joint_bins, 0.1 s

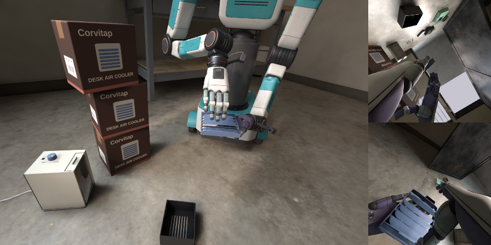R joints 6 22 -39 134 -16 -75 36, 369 -49 333, -7 2 -100, 98 16 -6, 93, tips 15 -37 105, 21 131 99, 4 131 103, -13 131 100, -31 121 80. L joints 0 -2 -13 67 153 -73 21, 366 19 332, 47 -21 86, -62 62 49, 27, tips 55 -104 74, 27 -141 91, 4 -151 96, -18 -142 92, -40 -120 82. Torso joints 9. Camera 919 -44 575, -85 -19 -49, -24 97 5

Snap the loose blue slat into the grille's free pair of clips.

127 128 128 124 127 133 129 255 128 129 129 128 129 127 128 129 127 128 128 128 128 128 128 128 128 128 128 128 128 128 75 128 128 128 128 128 128 128 128 128 128 128 128 128 128 128 128
